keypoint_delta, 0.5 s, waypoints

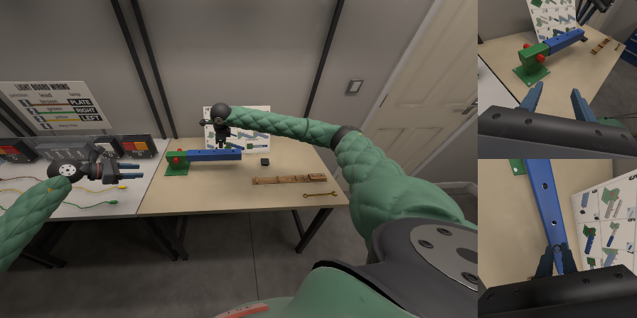R -91 488 668, -9 95 30, -4 -30 95, 16. L -433 495 481, 67 53 53, 62 0 -79, 55. Camera 676, 0 66 75, 100 0 0

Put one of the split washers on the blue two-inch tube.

R368523552520501442521523413 L498501500501499500501499500
